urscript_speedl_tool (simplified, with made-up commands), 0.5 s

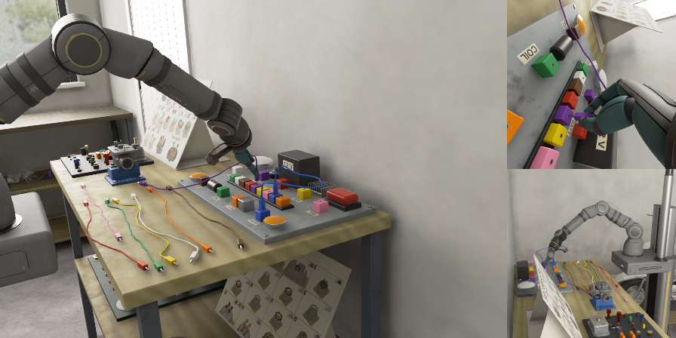R -15 308 1101, 48 86 18, -23 -7 97, 0, tips 13 31 104, 14 50 105, 6 38 54. Base. Camera 378, -2 26 96, 100 6 0

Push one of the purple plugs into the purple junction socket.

speedl(in_tool([0.005, 0.000, 0.006, 0.00, 0.00, 0.00]), a=5)
rq_move(255)
set_thumb([0.000, 0.003, -0.002])
set_index([-0.001, -0.004, -0.001])
set_middle([0.000, 0.000, 0.000])
set_base([0.000, 0.000, 0.000])
